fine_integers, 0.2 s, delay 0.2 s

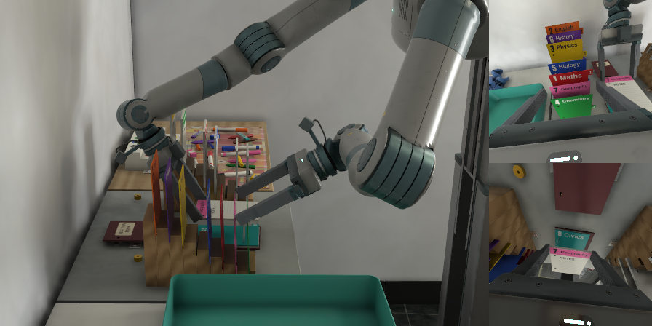R 568 7 84, -54 2 -84, -4 -100 0, 104. L 466 191 168, 86 0 -50, 0 -100 0, 128. Base. Camera 480 1567 760, -1 -94 -34, -100 1 1
56772,700,8430,-30024,613,8739,10390,46563,19102,16808,27221,-69,15651,12780,0,0,0

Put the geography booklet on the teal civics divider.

56933,718,7929,-30042,606,8733,9591,47064,19094,16503,27227,-64,15642,12800,6,-1,-1
